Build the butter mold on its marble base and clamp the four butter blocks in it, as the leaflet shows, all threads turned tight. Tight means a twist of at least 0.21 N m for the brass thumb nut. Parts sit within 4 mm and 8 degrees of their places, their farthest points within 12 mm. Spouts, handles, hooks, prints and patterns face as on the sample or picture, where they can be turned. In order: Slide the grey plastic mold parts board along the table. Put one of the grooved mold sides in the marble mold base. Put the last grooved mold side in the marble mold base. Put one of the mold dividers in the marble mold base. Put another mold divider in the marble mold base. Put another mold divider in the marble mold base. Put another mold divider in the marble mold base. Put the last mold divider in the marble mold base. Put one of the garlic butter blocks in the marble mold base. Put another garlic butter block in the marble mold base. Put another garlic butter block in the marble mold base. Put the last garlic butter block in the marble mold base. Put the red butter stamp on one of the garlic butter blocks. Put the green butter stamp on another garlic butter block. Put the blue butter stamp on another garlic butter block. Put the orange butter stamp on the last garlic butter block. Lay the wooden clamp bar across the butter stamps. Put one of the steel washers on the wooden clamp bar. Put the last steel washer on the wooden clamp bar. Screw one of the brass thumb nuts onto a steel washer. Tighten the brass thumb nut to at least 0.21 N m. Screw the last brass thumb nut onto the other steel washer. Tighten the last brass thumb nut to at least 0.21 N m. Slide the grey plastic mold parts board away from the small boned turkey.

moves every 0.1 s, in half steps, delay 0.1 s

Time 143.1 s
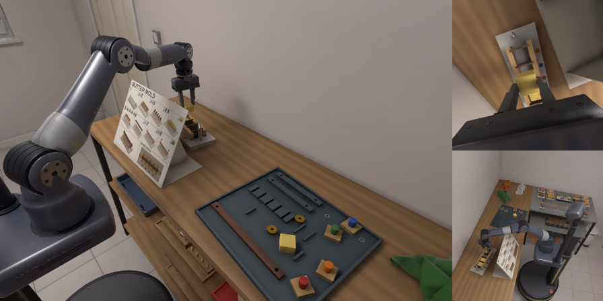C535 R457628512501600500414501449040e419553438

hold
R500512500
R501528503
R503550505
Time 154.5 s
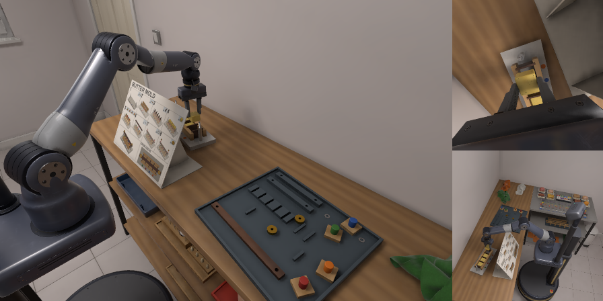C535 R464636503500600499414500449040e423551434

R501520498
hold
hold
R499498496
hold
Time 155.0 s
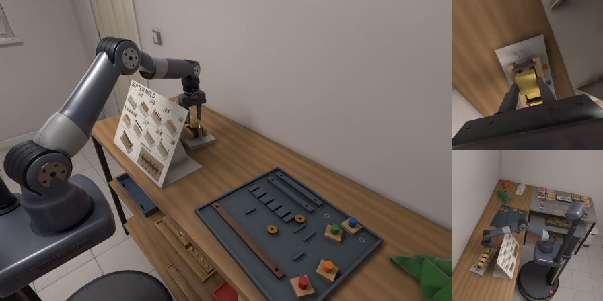C535 R464643503500600499414500449040e423554436

hold
R501500498
R501506498
R499516497
R499524496
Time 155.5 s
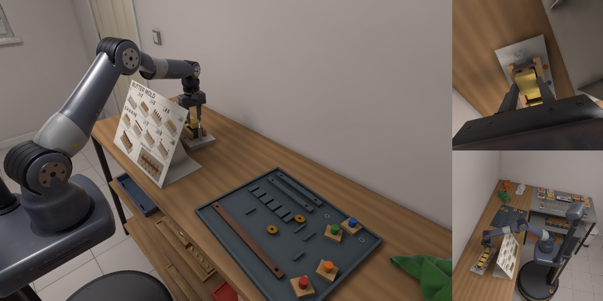C535 R464644503500600499414500449040e424554436

R499528496
R501526498
R499518497
R499510497
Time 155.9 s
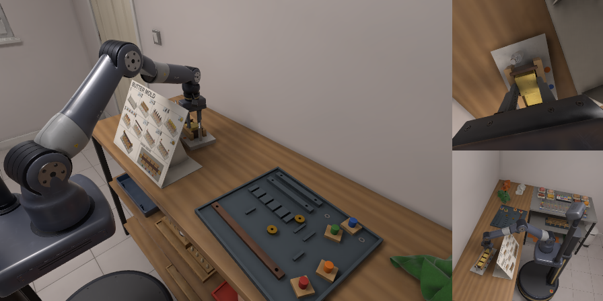C535 R464649503500600499414500449040e424556437

hold
hold
hold
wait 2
R502498494
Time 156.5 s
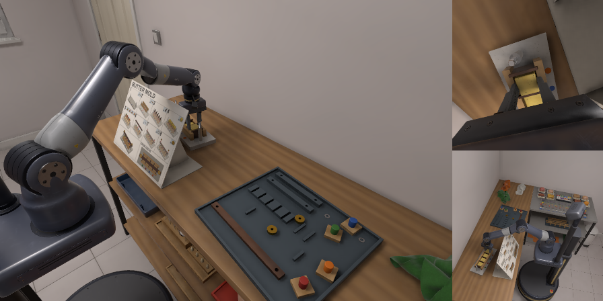C535 R464651503500600499414500449040e424557438

hold
hold
hold
R499498497502500501510
hold
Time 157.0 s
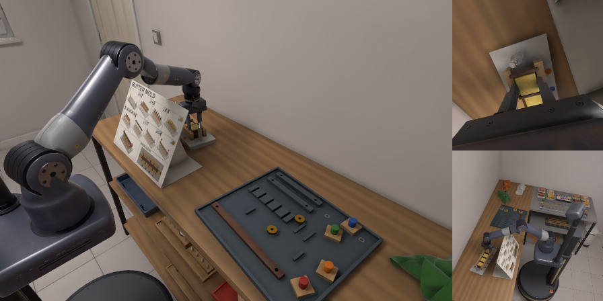C535 R464651503500600499414500449040e425557438

hold
hold
R501490496
R501472496498500499500
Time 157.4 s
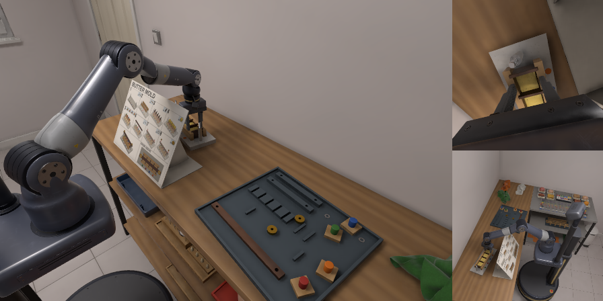C535 R464650503500600500414500449050e425556437

R504446489498502499500
R508420477
R519406456500506500500
R530410430500510500500
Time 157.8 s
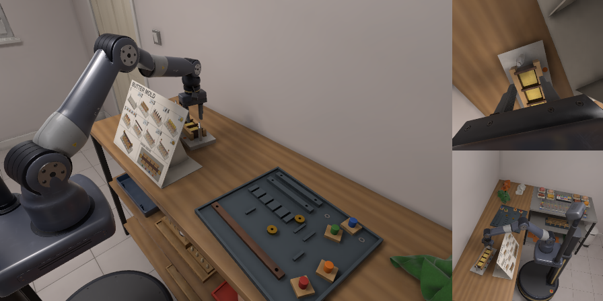C535 R466635498500600499413500451050e423548431

R541424408500512500500
R548444396500514500500
R550462388500516500500
R553476381500518500500
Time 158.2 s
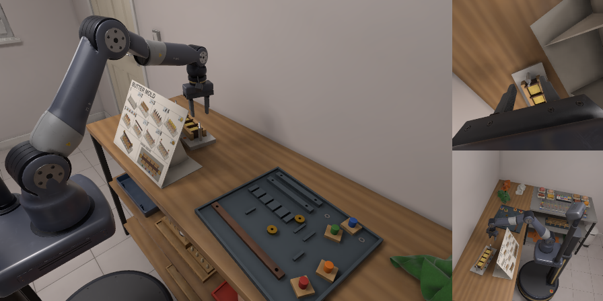C535 R475623480500600500409500459050e424538420

R554486379500518500500
R555494381500516500500
R555500381500516500500
R553506381498516499500
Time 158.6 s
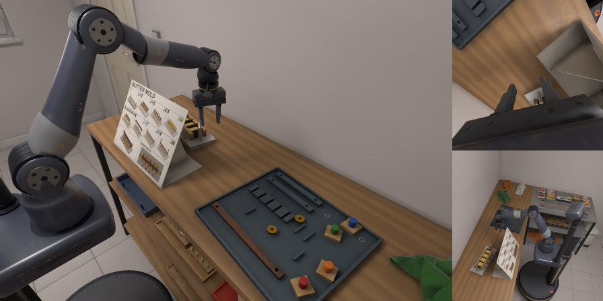C535 R487621454500600500404500471050e426531406

R552510383498516499500
R555514381500518500500
R554516383500518500500
R553518381498518499500
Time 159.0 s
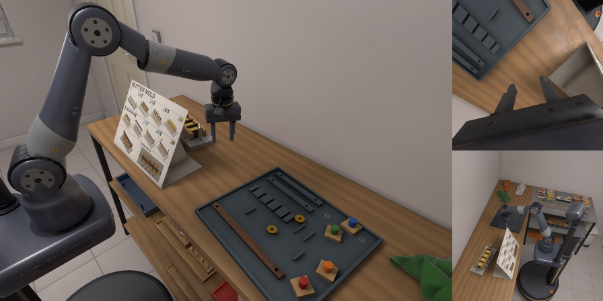C535 R499623428500600500401500484050e430529395

R552520383498516499500
R552520383500516500500
R554520385500516500500
R554520385499516497500
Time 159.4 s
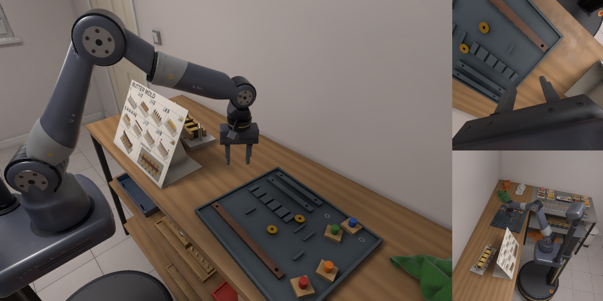C535 R511628403499600500400499496050e437531385

R552522384499518497500
R551520386498518499500
R551522386498516499500
R552524384500516500500
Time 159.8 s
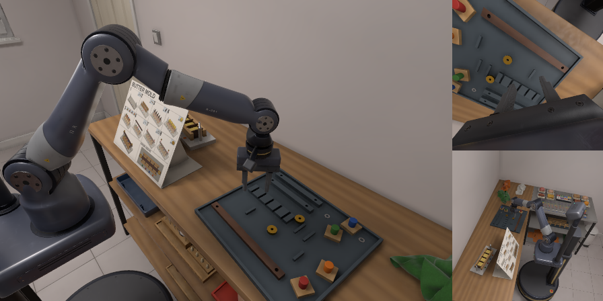C535 R523633377500600500400500509050e446537375

R552524384500516500500
R552526383498518499500
R551528386499516497500
R551532386501514498500
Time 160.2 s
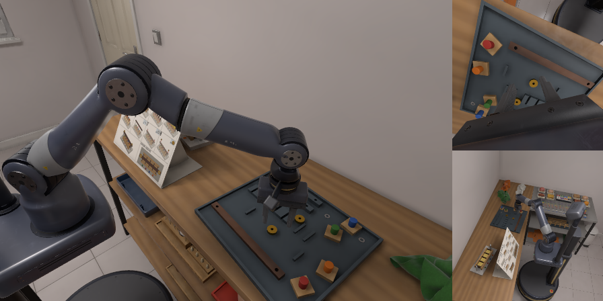C535 R535639352499600500402500522050e456548363

R549534394500510500500
R543538403498506499500
R532538424
R517534457
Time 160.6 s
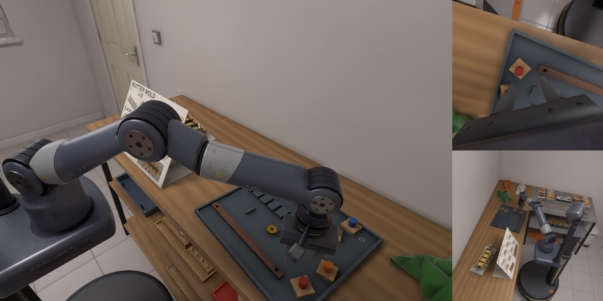C535 R545647330499600500404499528050e465567351

R507524485
R501510496
hold
hold
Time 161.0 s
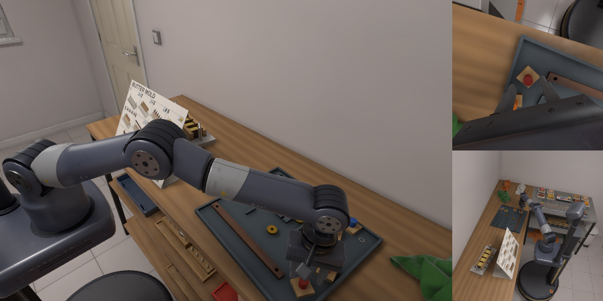C535 R547651326500600500404500528050e467575348

R499498502500502500500
hold
hold
R497508501500500500482
R497520501
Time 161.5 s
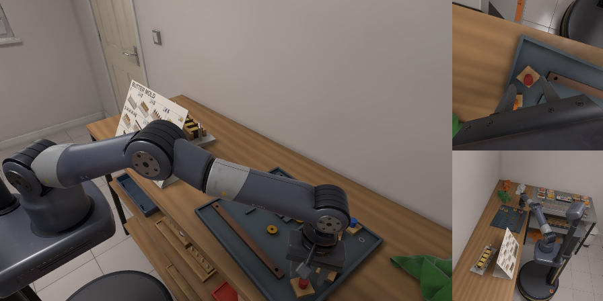C535 R547651326500600500404500529050e467575348

R497530501
R498530499
R500524500
R498516499
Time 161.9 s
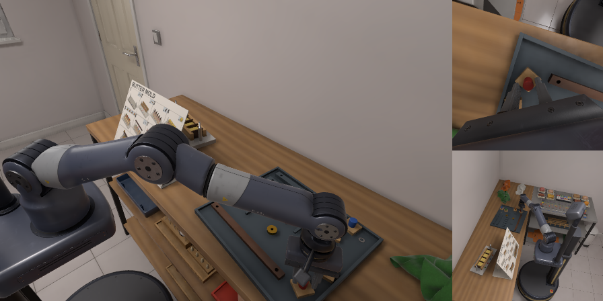C535 R547658326499600500404500529032e468579347

R497506501
hold
hold
hold
hold
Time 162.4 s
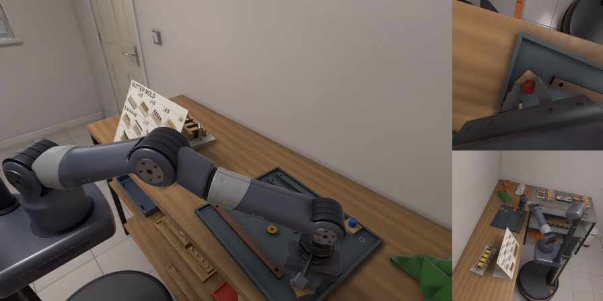C535 R547660326500600500404500529032e468579347

R497498501
R497498503
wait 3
R497498501501500498481
hold
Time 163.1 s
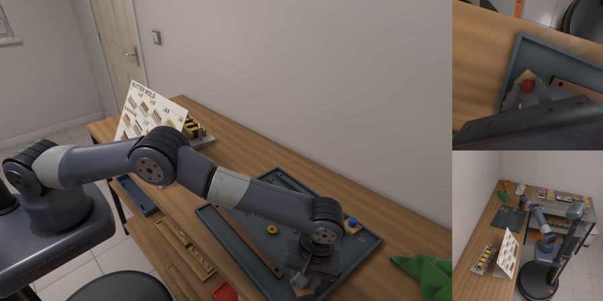C535 R547660326500600500404500529032e468578348

hold
hold
hold
hold
R497490503
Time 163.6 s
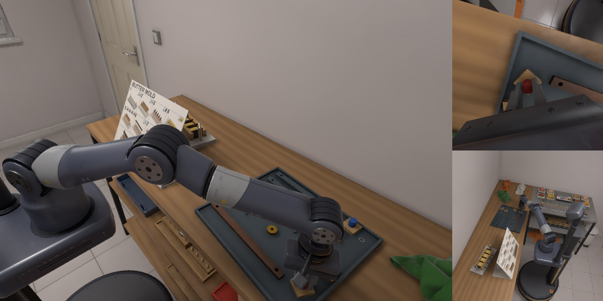C535 R547660326500600500404500529020e468578348

R496472507499500502490
R488454523
R474440552
R460438580500498500500
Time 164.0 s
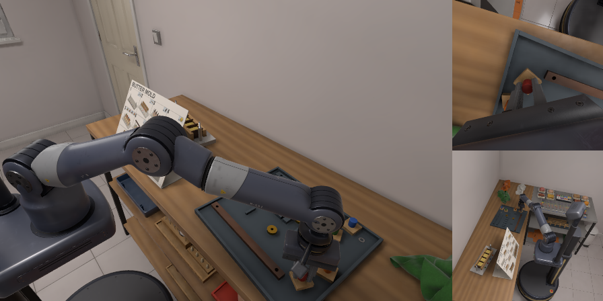C535 R545653330500600500404500529020e467574349

R452444598500496500500
R446452609500496500500
R445456612502496501500
R445462612502494501500
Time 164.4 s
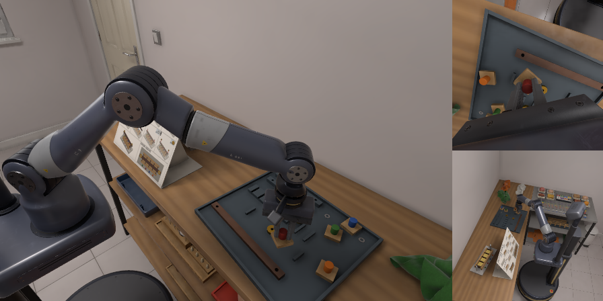C535 R535642352500600499404500526020e459553360

R445466612500494500500
R445468614500494500500
R445470612501494503500
R445472612501494503500
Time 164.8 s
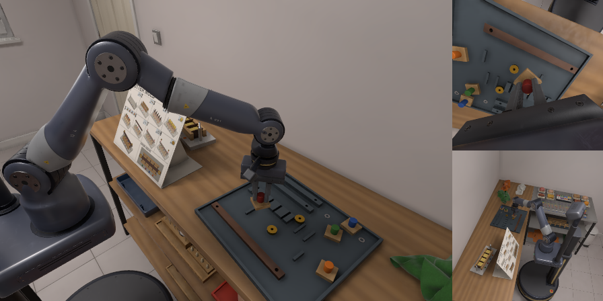C535 R523635377500600499402501522020e448540372

R445474614502494501500
R443476614500494500500
R443476614500494500500
R445478612502494501500
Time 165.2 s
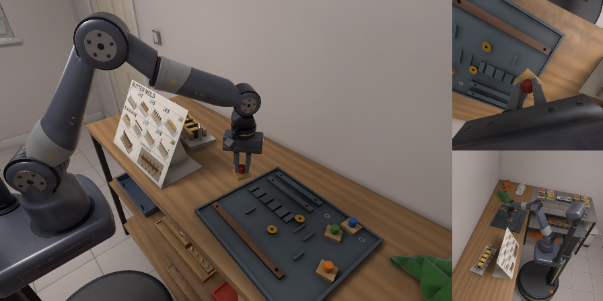C535 R509629405500600499401500517020e437531385

R445478612502494501500
R445478614502494501500
R443478614500494500500
R443478612500494500500
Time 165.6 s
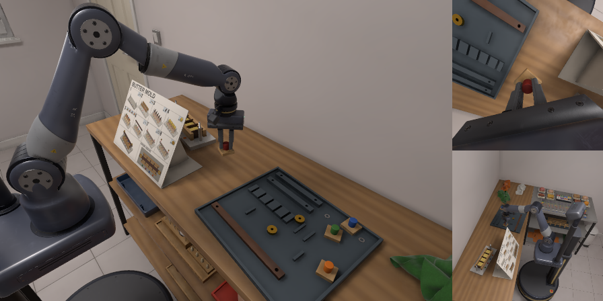C535 R499625427500600500401500513020e432529392

R445480612502494501500
R445482614502494501500
R445484612502494501500
R443488614500494500500
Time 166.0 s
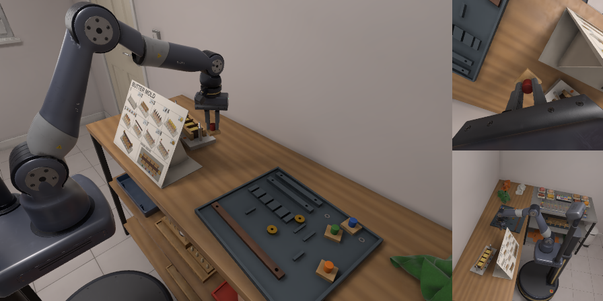C535 R487621452500600500400500508020e426529402

R445492614500494500500
R444494616502494501500
R443498614502494501500
R443506614502494501500
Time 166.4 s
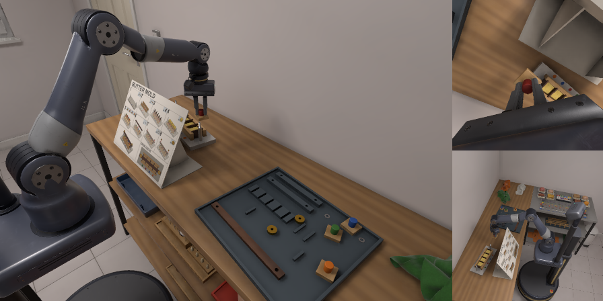C535 R474619478500600500400500504020e423534415

R445514612502494501500
R448526609500494500500
R450540605
R455558590502496501500
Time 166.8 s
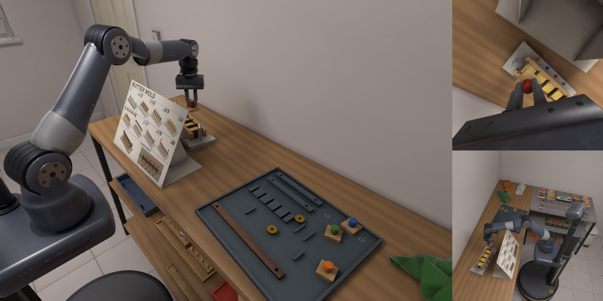C535 R463624503500600499400500500020e421545430

R467572565
R481570538
R492554516
R499530504
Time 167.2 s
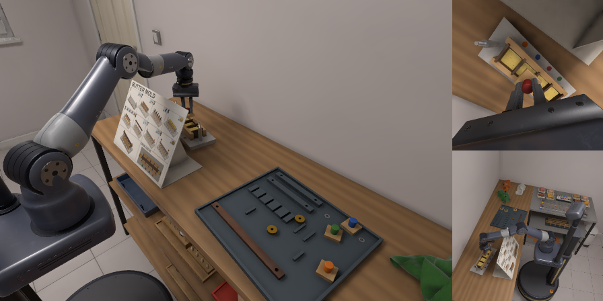C535 R456640516500600500400500498020e420560442

R499512497
hold
hold
hold
hold
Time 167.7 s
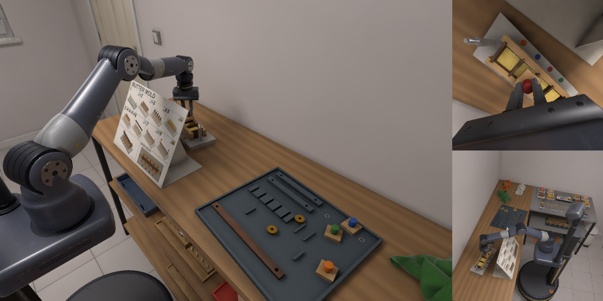C535 R456641516500600500400500498020e420561443

R501498496
R502498494
R502498494
hold
R501498496
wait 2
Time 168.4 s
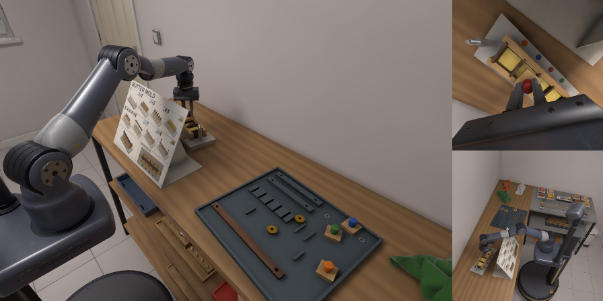C535 R457641516500600500400500498020e420560443

B500508500
B500520499
B500528499
B500524499
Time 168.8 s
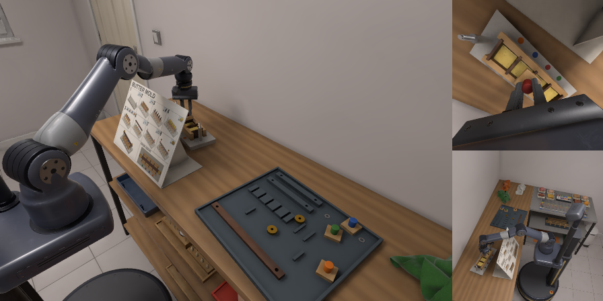C535 R454641519500600500400500499020e418560445

B500511499
hold
hold
hold
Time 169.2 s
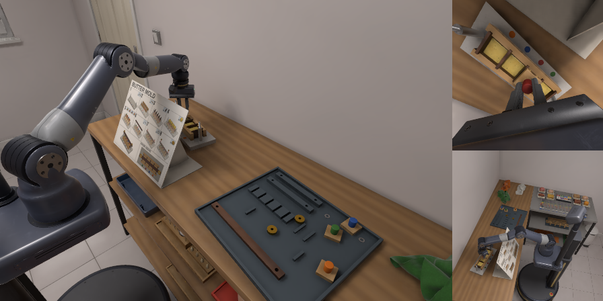C535 R451641522500600500400500499020e414560450

hold
hold
hold
R501498498
R501500504
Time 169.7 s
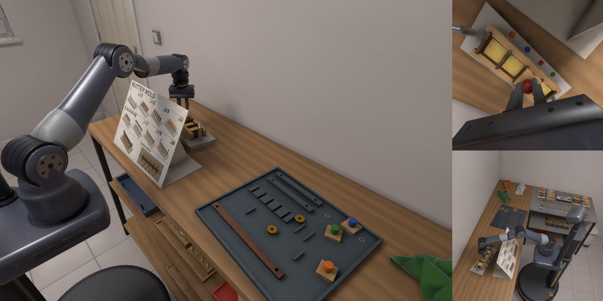C535 R451641523500600500400500499020e414561450

R501502511
R501508511
R501514504
R500508500
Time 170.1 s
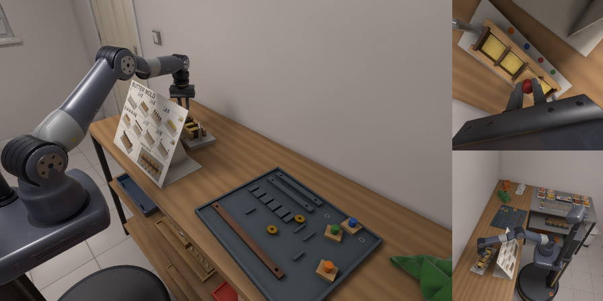C535 R451643525500600500400500499020e414564452

hold
hold
hold
R501500498
R501504498
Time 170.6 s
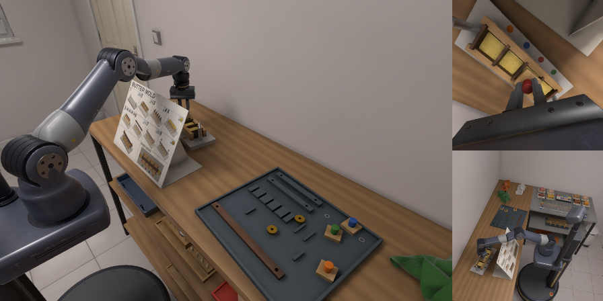C535 R451644525500600500400500499020e414565452

R501506498
R499506496
R499508496
R501508498
